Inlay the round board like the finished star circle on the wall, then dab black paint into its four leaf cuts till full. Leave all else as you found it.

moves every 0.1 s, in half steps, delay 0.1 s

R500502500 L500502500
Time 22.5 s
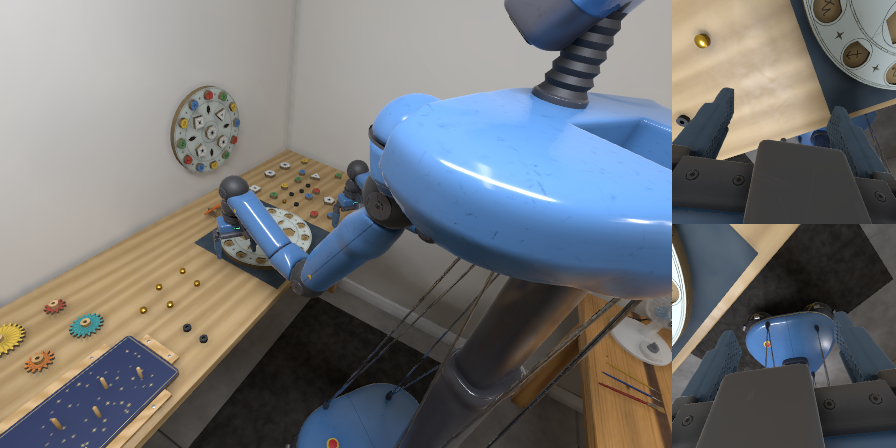C537 R539695510500600500590500544094e596647454 L450688447500600500590500544094e507654396

B501500503
B505499510
B510498521
B514498531
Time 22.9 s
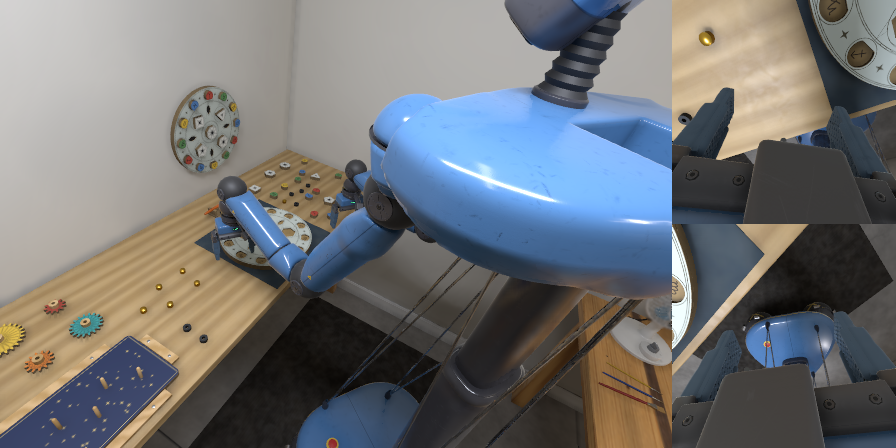C537 R536695510500600500589500546094e595647455 L448688445500600500589500546094e506654396

B519497541
B523497549
B526496556
B528497562
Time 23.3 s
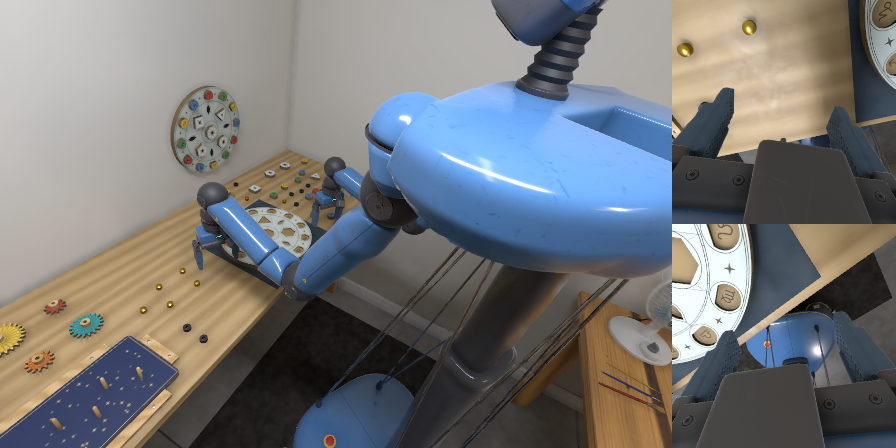C537 R516695510500600500582500558094e583647462 L437688434500600500582500558094e502654393

B531496568
B532496571
B533496573
B533497573
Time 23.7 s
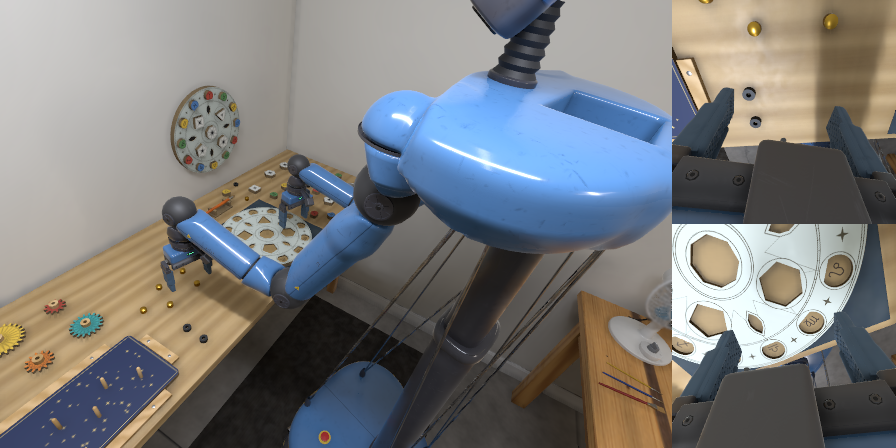C537 R485695503500600500568500574094e561647471 L424688413500600500568500574094e496654387

B533496572
B532496570
B530496566
B527497560
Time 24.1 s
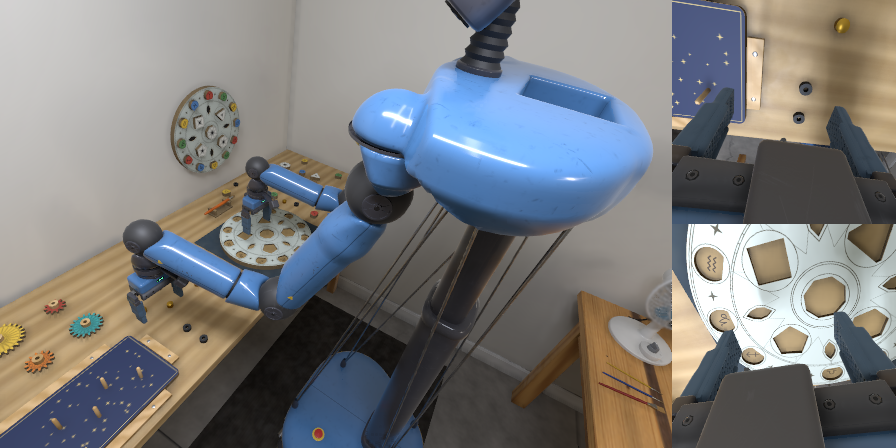C537 R454696490500600500550500587094e535647475 L414688388500600500550500587094e490654379

B524497553
B520497545
B516497536
B512498527
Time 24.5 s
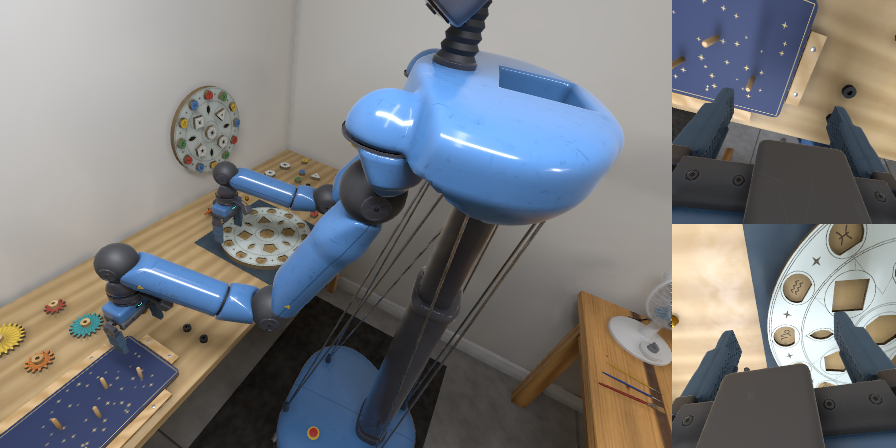C537 R435696477500600500536500593094e516647474 L411688370500600500536500593094e487654372

B508499517
hold
hold
hold
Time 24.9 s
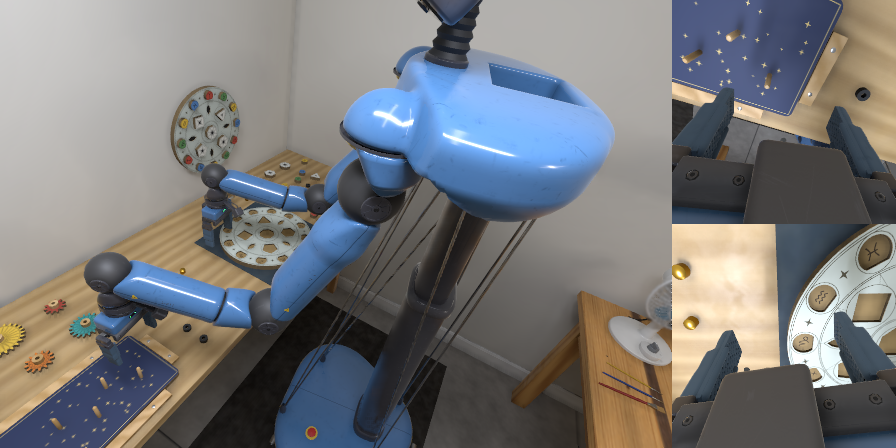C537 R430696473500600500532500595094e509647473 L410688365500600500532500595094e487654369

hold
hold
hold
R500502504500500500460 L500492496500498508500
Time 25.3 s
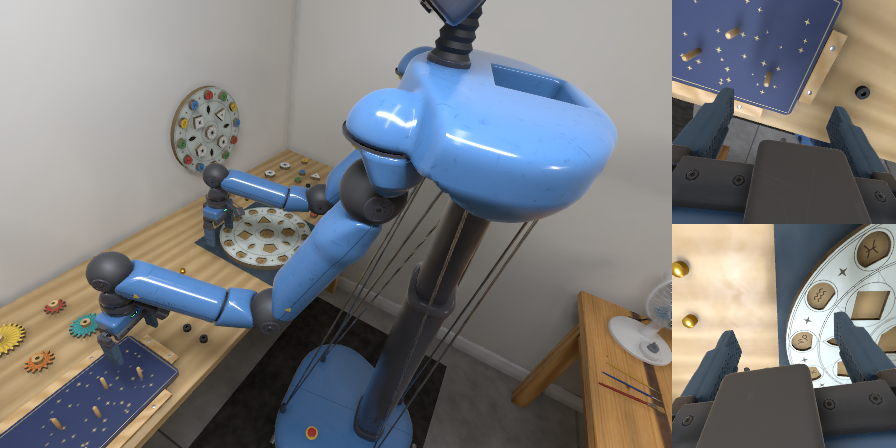C537 R430695473500600500532500595094e509647473 L411688365500600500532500595094e487654370

R504502512500500500460 L504480492498494516500
R511502530500502500460 L514466478496486520500
R519500550 L525456464494478522500
R525500574500502500460 L539454447494466524500
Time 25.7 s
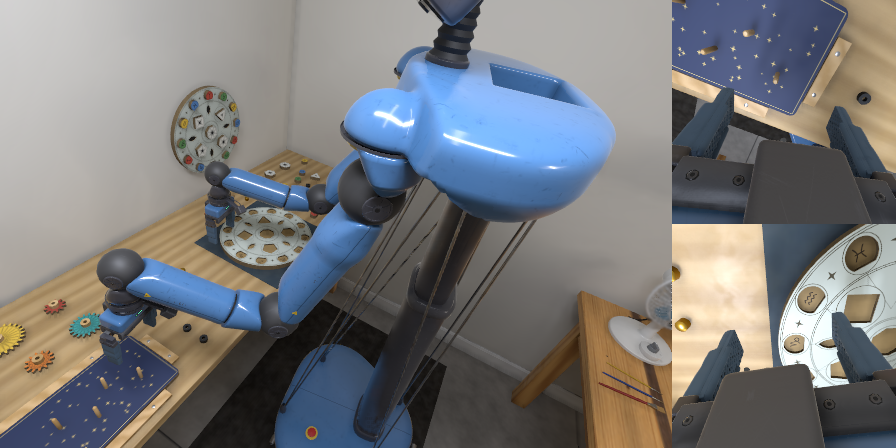C537 R431695478500600500533500594083e510648475 L413682362488599497525505597094e491656369

R530502597500504500471 L553462433494456524500
R534504609500504500500 L561476421496450524500
R536504615500504500500 L563488417500448526500
R536502617502506500500 L559496419499452532500
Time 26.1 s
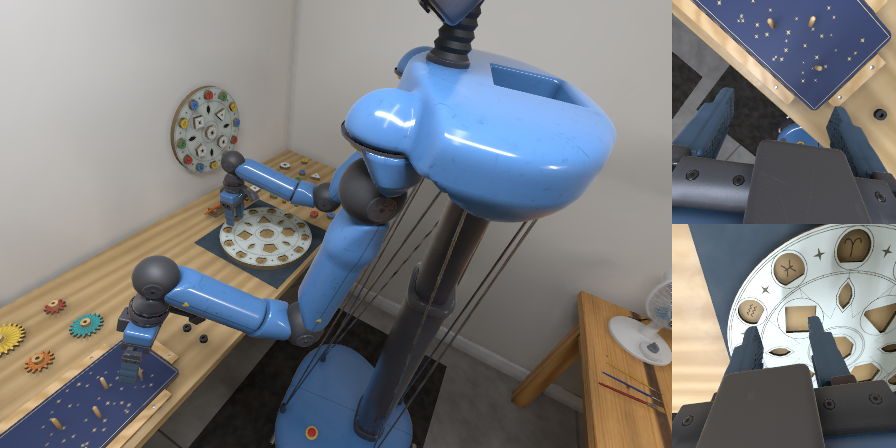C537 R438696499500600499535501594047e515650482 L424674346472595487489510599094e505660368

R536500617502506500500 L555498427499456534500
R538502617500504500500 L545498443502466528500
R536502619500504500500 L531500459502476522500
R534504619502504498500 L516502474502486514500
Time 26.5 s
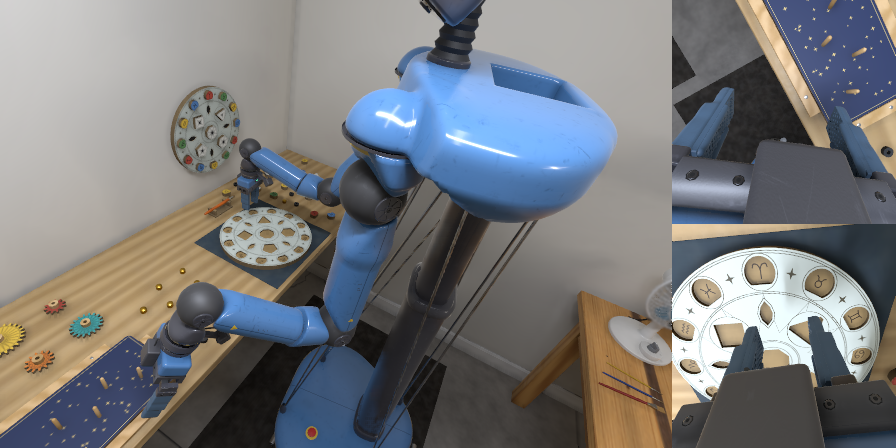C537 R446695522500600499539501592047e518650491 L434673333458588479461503592094e523662371

R534504617502506498500 L506504488500494506500
R536512617 L502504496
R536518617502504500500
R534526609502506500500 L500502500500500500500
